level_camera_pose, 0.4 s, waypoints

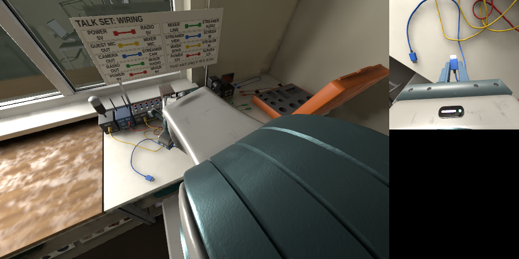R -106 470 322, -21 97 8, 42 1 91, 18. Base. Camera 548, 0 75 66, 100 0 0
R473617330479597508542501591018 B500500500

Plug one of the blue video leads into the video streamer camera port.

R493617356476597502553511584000
